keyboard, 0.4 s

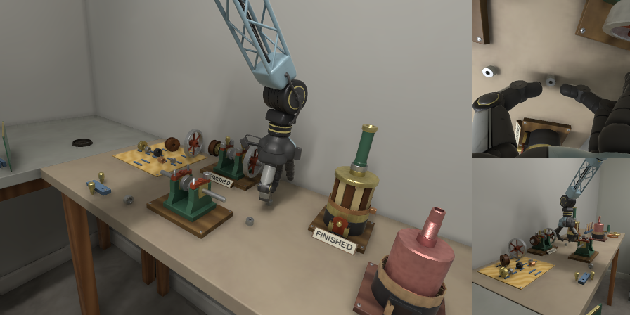R 128 360 667, 0 100 0, 40 0 92, 29, tips 0 -27 158, 30 125 157, 0 25 160, -30 124 157. Base. Camera 1253, 3 36 93, 100 -9 0

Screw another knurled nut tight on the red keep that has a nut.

> d1 f16 x10 thumb 0 5 0 middle 0 -5 0
